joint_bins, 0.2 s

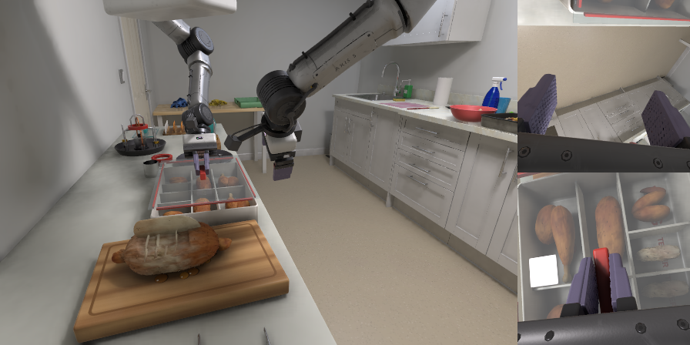R joints -58 -10 -30 99 -7 -11 142, 23 84 108, 51 48 -72, 69 -73 0, 16. L joints -26 76 -45 127 65 -56 -7, 40 329 189, -48 -29 -83, -59 -60 55, 94. Torso joints 767. Base. Camera 599 613 393, -80 -47 -36, -51 86 -1

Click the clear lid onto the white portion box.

130 128 129 125 129 129 128 0 128 128 128 128 128 128 128 255 128 128 128 128
